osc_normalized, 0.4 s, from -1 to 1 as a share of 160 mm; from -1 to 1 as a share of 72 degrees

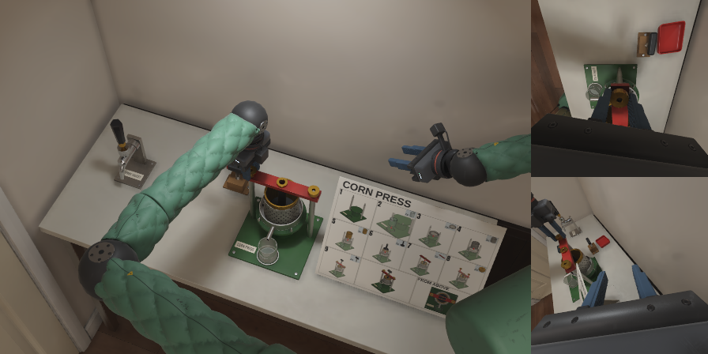R 753 -142 1137, 69 45 -56, 54 -84 -1, 44. L 853 218 1056, 0 0 -100, 67 -75 0, 30. Base. Camera -146 404 2482, 56 -12 -82, -23 -97 -1

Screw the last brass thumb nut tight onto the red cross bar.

[0.000, 0.000, 0.000, 0.000, 0.000, 0.000, 0.20, -0.003, -0.001, -0.004, 0.000, 0.002, -0.205, 0.65, 0.000, 0.000, 0.000]
